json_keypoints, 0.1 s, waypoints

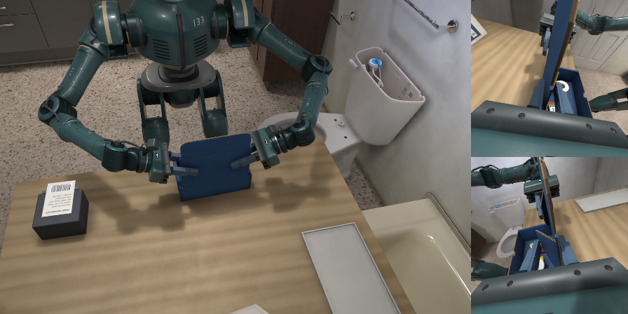R 531 -35 152, 3 93 -37, 100 -2 1, 35. L 533 86 148, -3 -92 -39, -100 3 0, 20. Base. Camera 1167 -98 924, -63 19 -75, 24 97 4
{"right": {"points": [528.4, -146.4, 196.6, 503.9, -34.3, 152.0, 559.0, -35.6, 152.5]}, "left": {"points": [536.3, 196.5, 194.1, 513.4, 86.4, 147.8, 553.0, 85.4, 147.6]}, "base": [0.0, 0.0, 0.000]}

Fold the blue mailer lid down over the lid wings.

{"right": {"points": [529.5, -146.2, 196.8, 522.6, -34.6, 152.0, 542.7, -35.2, 152.1]}, "left": {"points": [536.2, 196.6, 193.5, 501.6, 86.5, 147.7, 565.6, 85.3, 146.9]}, "base": [0.0, 0.1, 0.001]}
